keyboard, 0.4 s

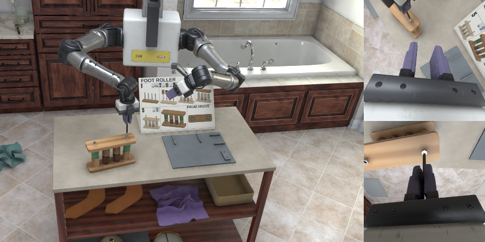R -164 1041 1590, 0 100 1, 89 0 46, 5. L 29 900 1610, -71 68 18, 41 19 89, 26. Base. Camera 1281, 5 54 84, 100 -9 0

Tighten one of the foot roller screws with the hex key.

R> d2 f8 s3 q19 x5
